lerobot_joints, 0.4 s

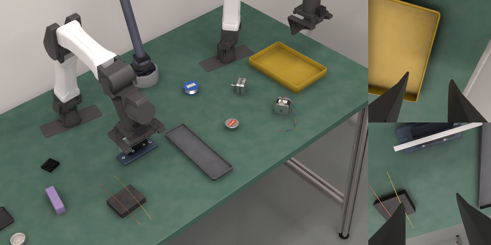R joints 13 19 81 72 85 8, 392 -204 124, 11 12 -99, -10 99 11, 75. L joints -49 3 101 76 90 -37, 205 505 124, 0 -1 -100, -20 98 -1, 59. Camera 1471 -548 1190, -67 31 -67, 48 87 -8
{"right_j1.pos": 12.6, "right_j2.pos": 18.8, "right_j3.pos": 81.4, "right_j4.pos": 72.3, "right_j5.pos": 84.8, "right_j6.pos": 7.7, "right_grip.pos": 100, "left_j1.pos": -48.9, "left_j2.pos": 2.8, "left_j3.pos": 101.0, "left_j4.pos": 76.4, "left_j5.pos": 89.7, "left_j6.pos": -37.1, "left_grip.pos": 79}

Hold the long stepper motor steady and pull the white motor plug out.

{"right_j1.pos": 26.4, "right_j2.pos": 16.2, "right_j3.pos": 86.9, "right_j4.pos": 60.5, "right_j5.pos": 85.0, "right_j6.pos": 13.1, "right_grip.pos": 100, "left_j1.pos": -38.2, "left_j2.pos": 6.7, "left_j3.pos": 97.8, "left_j4.pos": 77.5, "left_j5.pos": 88.6, "left_j6.pos": -16.1, "left_grip.pos": 68}
